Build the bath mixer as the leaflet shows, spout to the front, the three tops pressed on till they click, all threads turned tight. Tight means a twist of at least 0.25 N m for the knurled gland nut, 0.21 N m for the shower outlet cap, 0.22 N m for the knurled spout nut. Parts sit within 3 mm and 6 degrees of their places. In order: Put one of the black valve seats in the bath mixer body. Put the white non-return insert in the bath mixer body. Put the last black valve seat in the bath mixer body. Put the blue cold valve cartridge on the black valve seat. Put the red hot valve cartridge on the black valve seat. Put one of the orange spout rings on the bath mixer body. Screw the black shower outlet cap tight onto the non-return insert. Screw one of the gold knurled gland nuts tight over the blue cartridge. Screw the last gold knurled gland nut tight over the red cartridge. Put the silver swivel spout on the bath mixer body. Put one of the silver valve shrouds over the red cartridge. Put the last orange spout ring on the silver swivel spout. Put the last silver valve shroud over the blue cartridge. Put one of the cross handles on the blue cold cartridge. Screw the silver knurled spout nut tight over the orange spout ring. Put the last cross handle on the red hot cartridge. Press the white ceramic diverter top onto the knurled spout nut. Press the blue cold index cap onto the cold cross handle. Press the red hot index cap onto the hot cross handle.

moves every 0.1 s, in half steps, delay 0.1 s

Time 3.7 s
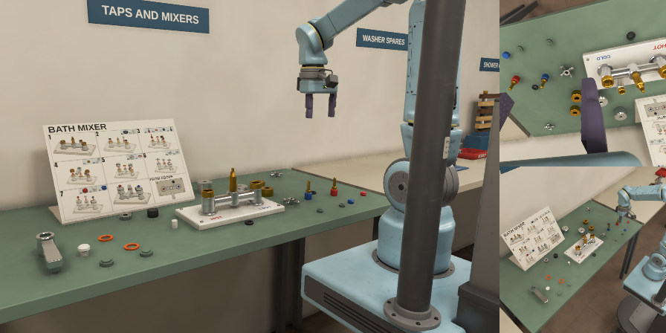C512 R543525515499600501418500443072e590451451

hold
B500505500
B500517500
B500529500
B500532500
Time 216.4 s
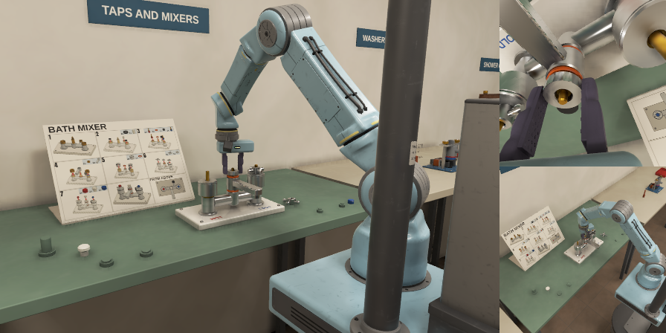C512 R486568538500600501400500492034e518476475

R506500517500620500500
R510500516500618500500
R514500513500620500500
R515500511500618500500e461524477
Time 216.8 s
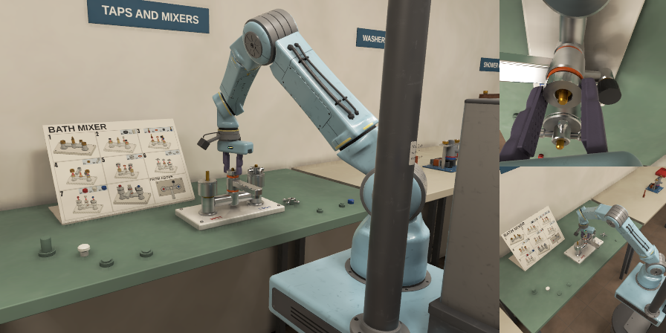C512 R487568541499600501432499573034e510480472

R518500506500620500500
R517500502500618500500
R518500498500618500500
R517500494500618500500
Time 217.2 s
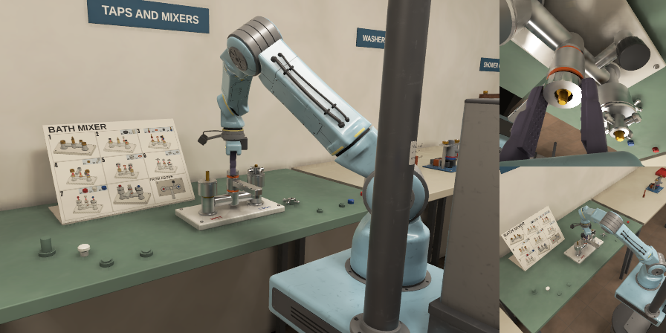C512 R491568542499600501515499599034e502486466

R516500490498620500500
R514500488498620500500
R509500485498618499500e453552469
R506500484500618498500
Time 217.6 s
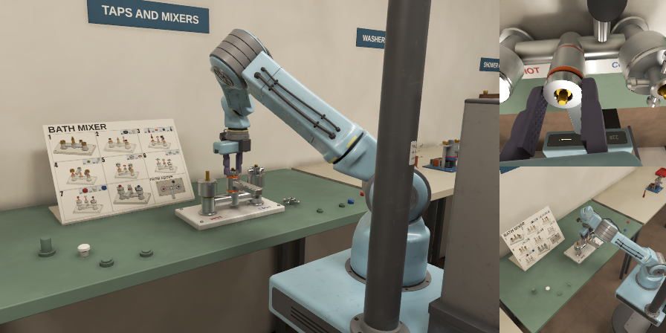C512 R494569540499600501586500551034e493495460

R502500483500620500500
R498500484500616500500
R498500490500578500500
R499500496500532500500
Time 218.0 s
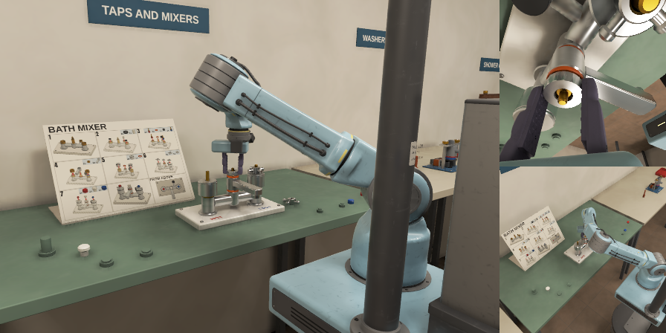C512 R494569536499600501595501468033e484507455

hold
hold
hold
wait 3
R500500502500500500510
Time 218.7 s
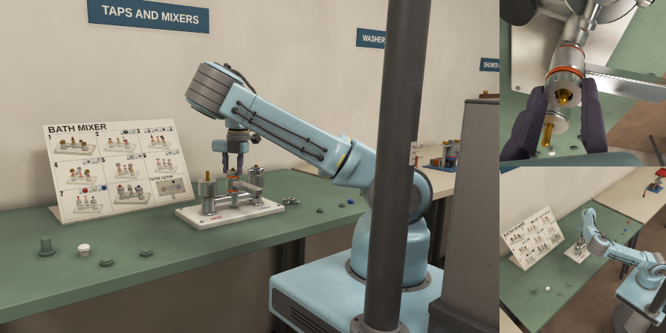C512 R494569536499600501593501462033e484507455

R502500501500500500507
hold
R500500500
hold
R502500500
R506500500500480500500
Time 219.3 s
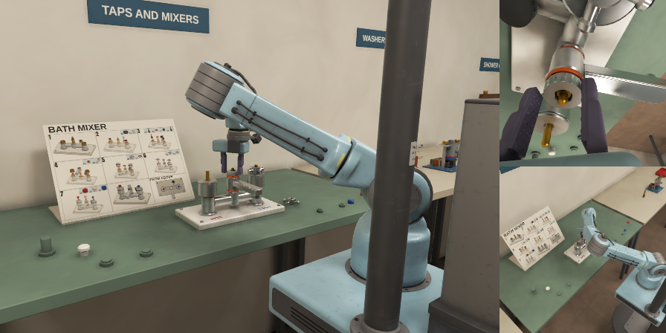C512 R494569536499600501593501462041e484507455

R506500509500436500500
R504500517502398500500
R499500521502382500500
R494498518500380500500
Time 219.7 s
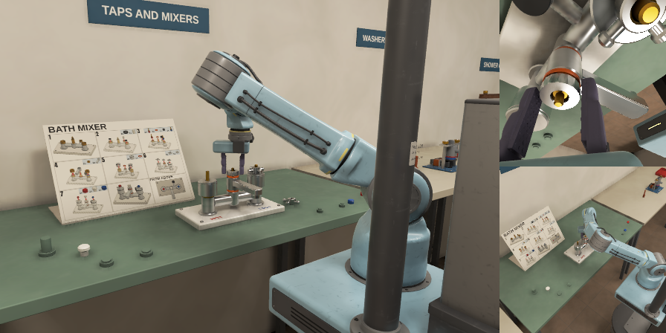C512 R495569539499600501599500515041e491497460

R490498517500380500500
R486498516500382500500
R483500513500382500500
R482500509500380500500
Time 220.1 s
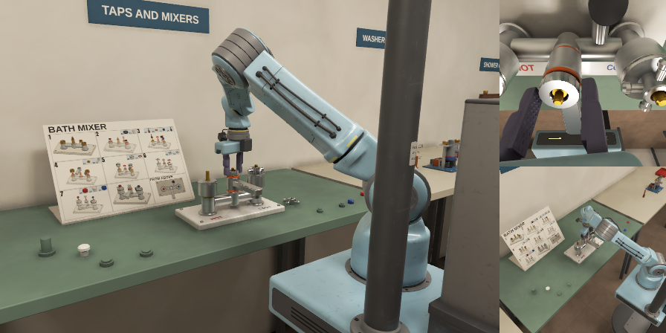C512 R492569542500600501550500587041e501488466

R480500503500380500500
R479498499500380500500
R482500494500382500500
R483500490500382500500
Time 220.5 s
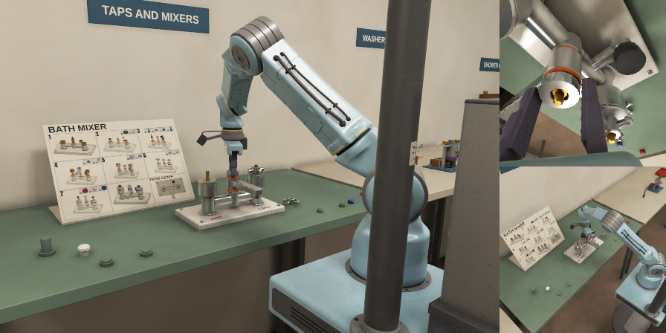C512 R488568543500600501463499593041e509482472

R484500486500382500500e528480513
R487500483500382500500e528480512
R493500481500382500500e534480512
R497500480500382500500e536480513
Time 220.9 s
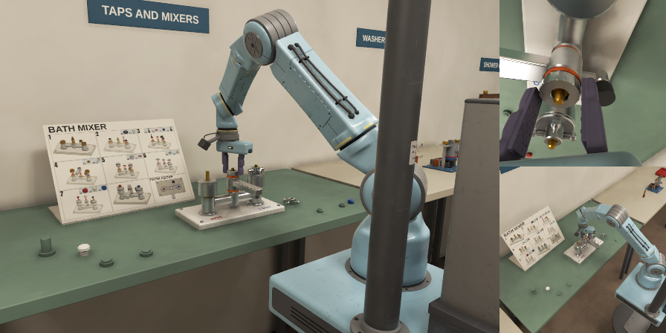C512 R485569540499600501404499529041e516477475

R501498479500380500500e538480513
R505500480500380500500e536480513
R510500483500382500500
R515500486500382500500
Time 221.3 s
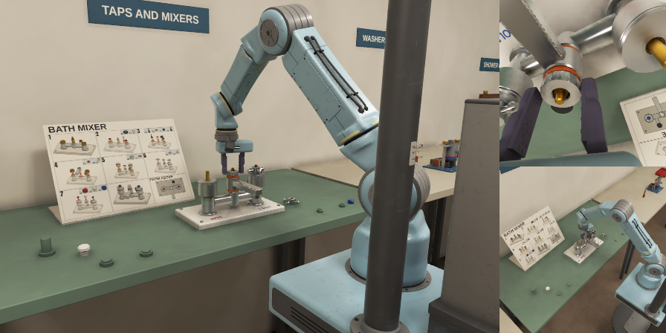C512 R486569535499600501418500443041e524473478

R518500489500386500500
R518500491500388500500
R517500496500388500500
R519500501500388500500
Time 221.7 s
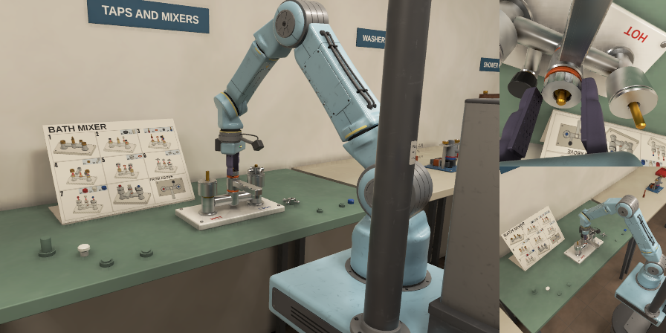C512 R489569533500600501490501400041e533470482

R518500506500390502500
R518500508500390502500
R515500511500390500500
R510500514500394500500e522504521
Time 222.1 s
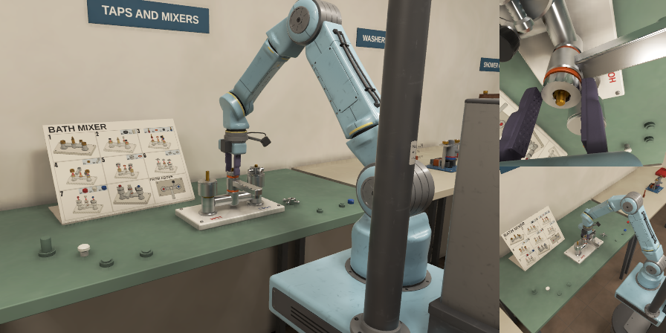C512 R493569534499600501567501426041e540470487

R505500511500426500500
R501500506500468500500
hold
hold
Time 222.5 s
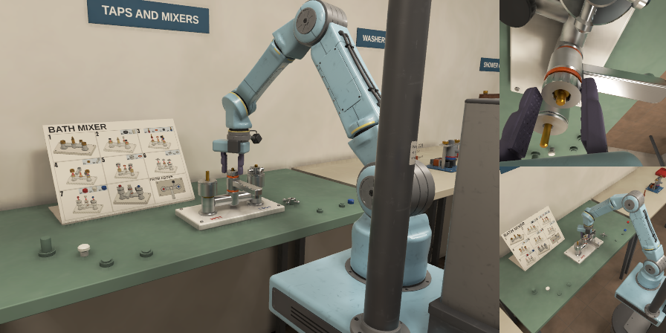C512 R494569537499600501593501462041e542471489

R500500498500502500460
hold
R500500500500500500500
hold
